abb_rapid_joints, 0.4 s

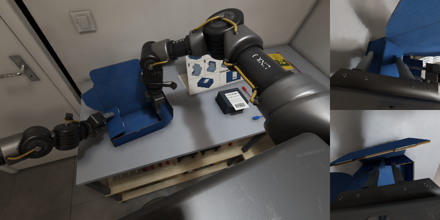R joints 91 16 -116 82 -66 6 65, 556 -158 81, -3 0 -100, -100 -5 3, 35. L joints 67 36 -102 105 -11 -32 -38, 576 79 82, 57 -54 -62, 4 -74 68, 66. Torso joints 780. Base. Camera 115 -26 668, 56 -23 -80, -37 -93 0
T_ROB_R: MoveAbsJ [91.3,15.5,-115.9,82.1,-65.6,6.2,64.7], vmax, fine, tool0;
T_ROB_R: g_MoveTo 34.9;
T_ROB_L: MoveAbsJ [66.9,36.2,-101.5,105.0,-11.2,-32.2,-37.5], vmax, fine, tool0;
T_ROB_L: g_MoveTo 65.7;
Set_torso [780.4];
Set_base [0.0,0.0,0.0];

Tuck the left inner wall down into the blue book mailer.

T_ROB_R: MoveAbsJ [90.1,15.1,-116.5,80.4,-64.7,6.5,63.5], vmax, fine, tool0;
T_ROB_R: g_MoveTo 36.8;
T_ROB_L: MoveAbsJ [75.1,18.2,-104.3,96.7,-49.4,-44.1,-17.7], vmax, fine, tool0;
T_ROB_L: g_MoveTo 50.8;
